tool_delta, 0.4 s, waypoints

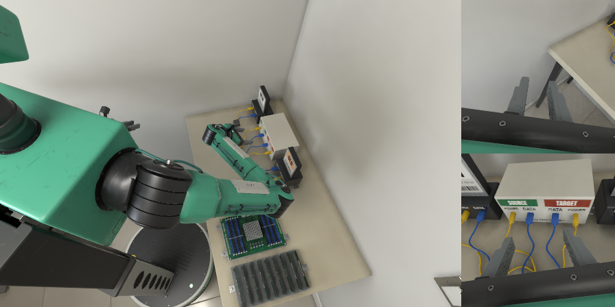R 76 884 635, 71 58 39, 48 0 -88, 70. L -441 828 658, 42 57 71, 86 0 -51, 27. Base. Camera 1019, 0 85 52, 100 0 0

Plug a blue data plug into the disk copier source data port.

R500533429515502489500 L500500500 B500500500
